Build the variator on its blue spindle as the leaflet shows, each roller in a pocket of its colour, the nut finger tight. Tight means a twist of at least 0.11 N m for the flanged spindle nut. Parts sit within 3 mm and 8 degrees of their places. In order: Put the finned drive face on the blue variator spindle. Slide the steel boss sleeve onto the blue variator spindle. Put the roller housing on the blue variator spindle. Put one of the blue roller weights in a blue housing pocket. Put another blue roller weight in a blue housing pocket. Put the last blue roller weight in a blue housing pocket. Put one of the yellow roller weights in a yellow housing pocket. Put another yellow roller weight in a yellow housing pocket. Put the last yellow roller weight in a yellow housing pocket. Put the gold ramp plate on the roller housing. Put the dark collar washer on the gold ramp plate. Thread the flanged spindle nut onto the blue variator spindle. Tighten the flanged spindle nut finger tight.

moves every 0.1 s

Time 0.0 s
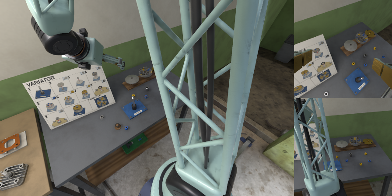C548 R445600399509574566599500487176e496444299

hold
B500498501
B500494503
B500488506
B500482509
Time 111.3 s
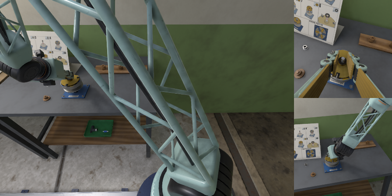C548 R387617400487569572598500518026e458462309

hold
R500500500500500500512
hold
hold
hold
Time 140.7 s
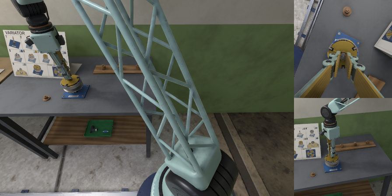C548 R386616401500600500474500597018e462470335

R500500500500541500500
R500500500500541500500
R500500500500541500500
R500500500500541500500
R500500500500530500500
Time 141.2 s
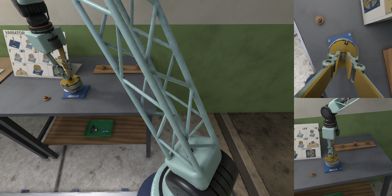C548 R386616401500600500546500589018e462470335

R500500500500514500500
hold
hold
R500500500500500500510
R500500500500500500508
hold
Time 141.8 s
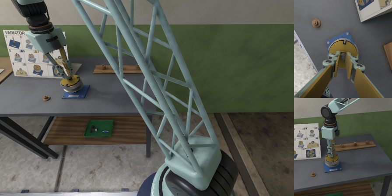C548 R386616401500600500552500585020e462470335

hold
R500500500500496500500
R500500500500481500500
R500500500500467500500
R500500500500460500500
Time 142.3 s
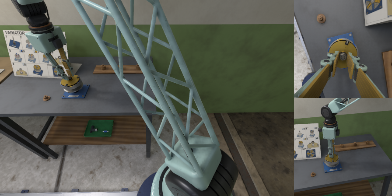C548 R386616401500600500529500596026e462470335

R500500500500459500500
R500500500500459500500
R500500500500459500500
R500500500500459500500
R500500500500459500500
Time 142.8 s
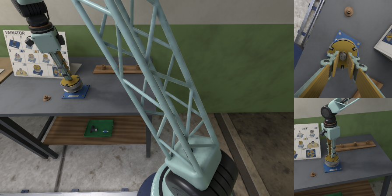C548 R386616401500600500455500589026e462470335

R500500500500459500500
R500500500500459500500
R500500500500459500500
R500500500500459500500
R500500500500459500500
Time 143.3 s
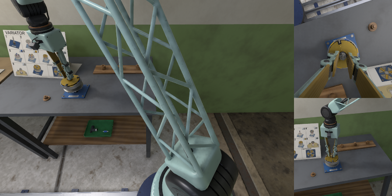C548 R386616401500600500406500534026e462470335

R500500500500459500500
R500500500500459500500
R500500500500459500500
R500500500500459500500
R500500500500459500500
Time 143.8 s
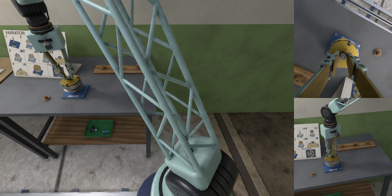C548 R386616401500600500409500459026e462469335

R500500500500459500500
R500500500500459500500
R500500500500459500500
R500500500500459500500
R500500500500459500500
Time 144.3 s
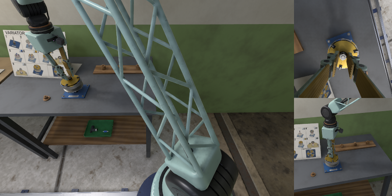C548 R386616401500600500462500408026e462469335

R500500500500460500500
R500501500500460500500
R500501500500459500500
R500500500500459500500
R500499500500459500500
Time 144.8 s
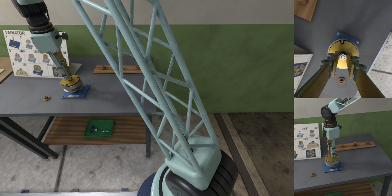C548 R386616401500600500535500406026e462470335

R500500500500459500500
R500500500500459500500
R500500500500459500500
R500500500500459500500
R500500500500459500500
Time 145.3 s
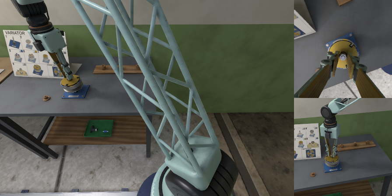C548 R386616401500600500590500456026e462470335

R500500500500459500500
R500500500500469500500
hold
R500500500500497500500
hold
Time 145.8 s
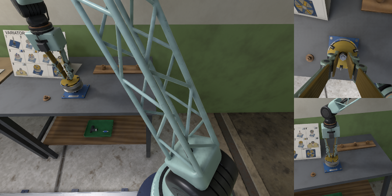C548 R386616401500600500600500498026e462470335

R500500500500500500474
hold
hold
hold
hold
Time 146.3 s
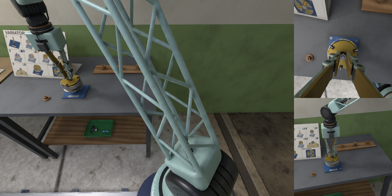C548 R386616401501600500600499498018e461470335

hold
hold
R500500500500511501500
R500500500500527501500
R500500500500538500500
R500500500500541500500
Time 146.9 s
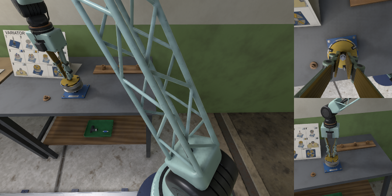C548 R386616401500600500594500466018e462470335

R500500500500541500500
R500500500500541500500
R500500500500541500500
R499500500500541500500
R499500500500541500500
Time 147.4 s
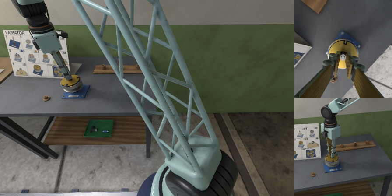C548 R386616401500600500545500411018e462470335

R499500500500541500500
R500500500500541500500
R500500500500541500500
R500500500500541500500
R499500500500541500500
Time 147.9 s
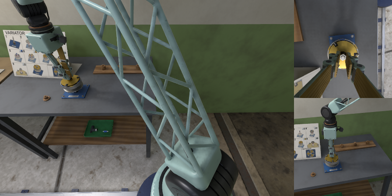C548 R386616401500600500471500404018e462470335

R499500500500541500500
R499500500500541500500
R500500500500542500500
R500500500500541500500
R500500500500541500500
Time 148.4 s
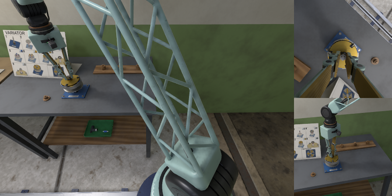C548 R386616401500600500413500451018e462470335

R500500500500541500500
R500500500500541500500
R500500500500541500500
R500500500500541500500
R500500500500541500500
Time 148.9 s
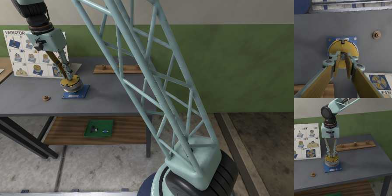C548 R386616401500600500403500524018e462470335

R500500500500541500500
R500500500500541500500
R500500500500541500500
R500500500500541500500
R500500500500541500500
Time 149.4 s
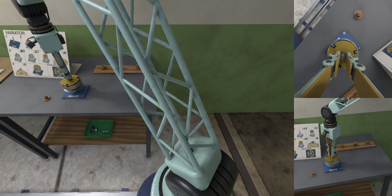C548 R386616401500600500446500584018e462470335

R500500500500541500500
R500500500500541500500
R500500500500541500500
R500500500500541500500
R500500500500541500500
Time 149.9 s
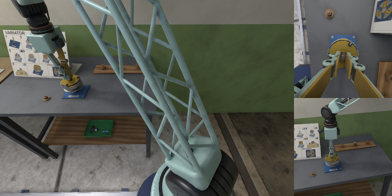C548 R386616401500600500519500598018e462470335

R500500500500537500500
R500500500500522500500
R500500500500508500500
hold
hold
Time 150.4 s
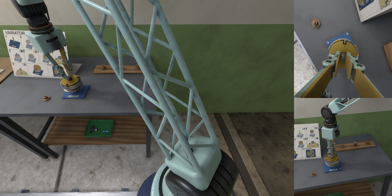C548 R386616401500600500552500585018e462469335

R500500500500500500510
R500500500500500500508
hold
hold
R500500500500496500500
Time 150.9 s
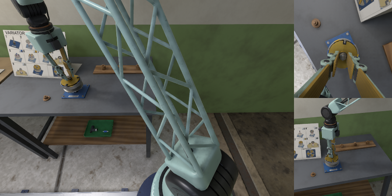C548 R386616401500600500552500586026e462469335

R500500500500481500500
R500500500500467500500
R500500500500460500500
R500500500500459500500
R500500500500459500500
